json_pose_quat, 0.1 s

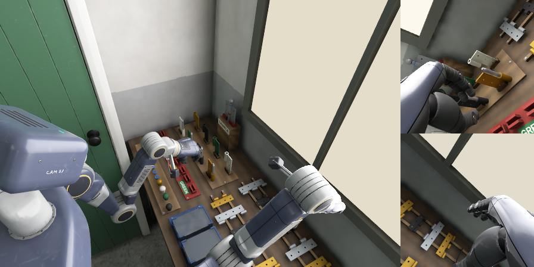R 583 -200 1169, 0 0 -100, 100 0 0, 96, tips 15 -12 123, 21 106 124, 4 106 125, -13 107 122, -28 104 102. L 484 247 1030, 18 32 -93, -97 18 -13, 21, tips 15 -29 124, 24 -64 125, 7 -65 125, -10 -40 67, -21 -39 59. Base. Camera 152 -324 1749, 42 63 -66, 83 -56 0
{"right": {"position": [0.583, -0.200, 1.169], "rotation": [0.001, -0.707, -0.707, 0.002], "gripper": 0.096, "thumb": [0.015, -0.012, 0.123], "index": [0.021, 0.106, 0.124], "middle": [0.004, 0.106, 0.125], "ring": [-0.013, 0.107, 0.122], "little": [-0.028, 0.104, 0.102]}, "left": {"position": [0.484, 0.247, 1.030], "rotation": [0.176, -0.635, 0.749, 0.062], "gripper": 0.021, "thumb": [0.015, -0.029, 0.124], "index": [0.024, -0.064, 0.125], "middle": [0.007, -0.065, 0.125], "ring": [-0.010, -0.040, 0.067], "little": [-0.021, -0.039, 0.059]}, "base": [0.000, 0.000, 0.000]}

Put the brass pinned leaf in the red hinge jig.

{"right": {"position": [0.582, -0.199, 1.170], "rotation": [0.000, -0.707, -0.707, 0.001]}, "left": {"position": [0.483, 0.248, 1.030], "rotation": [0.176, -0.636, 0.749, 0.061], "middle": [0.007, -0.064, 0.125], "ring": [-0.011, -0.040, 0.066]}, "base": [0.017, 0.003, -0.002]}
